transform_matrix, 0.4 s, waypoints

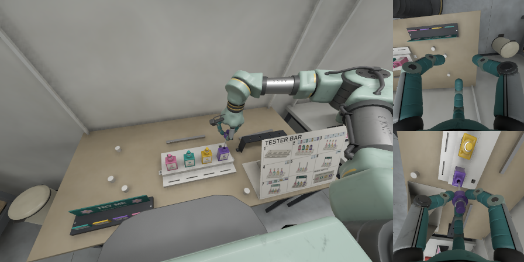R 469 -235 1051, 0 0 -100, 97 -26 0, 24, tips 0 -18 146, 19 11 146, -17 11 146. L 335 461 1223, -1 0 -100, -42 91 0, 58, tips 0 37 147, 32 -18 146, -33 -18 147. Base. Head -12 48. Camera 103 -15 1520, 66 -14 -74, -21 -98 0
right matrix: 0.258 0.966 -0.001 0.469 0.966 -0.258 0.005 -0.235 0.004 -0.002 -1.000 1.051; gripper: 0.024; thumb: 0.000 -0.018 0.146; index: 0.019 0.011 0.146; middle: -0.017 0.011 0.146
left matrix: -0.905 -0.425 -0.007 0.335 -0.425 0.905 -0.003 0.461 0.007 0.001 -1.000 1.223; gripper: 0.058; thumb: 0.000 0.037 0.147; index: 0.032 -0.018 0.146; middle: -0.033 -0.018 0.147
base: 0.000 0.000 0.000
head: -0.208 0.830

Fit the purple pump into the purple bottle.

right matrix: 0.257 0.966 0.005 0.466 0.966 -0.257 0.015 -0.236 0.016 0.001 -1.000 1.012; gripper: 0.009; thumb: 0.000 -0.006 0.141; index: 0.003 0.002 0.138; middle: -0.002 0.003 0.138
left matrix: -0.905 -0.425 -0.007 0.335 -0.425 0.905 -0.002 0.460 0.007 0.001 -1.000 1.223; thumb: 0.000 0.037 0.146; index: 0.033 -0.017 0.147; middle: -0.033 -0.018 0.146
